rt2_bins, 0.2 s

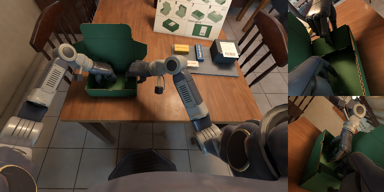R 485 -23 818, 25 23 -94, 35 89 31, 21, tips 14 22 124, 15 73 125, 6 44 71, -9 40 64, -21 39 57. L 515 104 777, -7 -3 -100, -18 98 -1, 23, tips 15 -21 124, 15 -73 125, 7 -44 74, -10 -40 66, -22 -39 60. Base. Head -9 60. Camera 95 -11 1338, 49 -8 -87, -16 -99 0

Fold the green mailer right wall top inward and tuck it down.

0 128 128 128 128 128 128 240 129 129 128 128 127 128 128 128 128 128 128 128 128 128 128 128 128 128 128 128 128 188 128 128 128 128 128 128 128 128 128 128 128 128 128 128 128 128 128 128 128 128
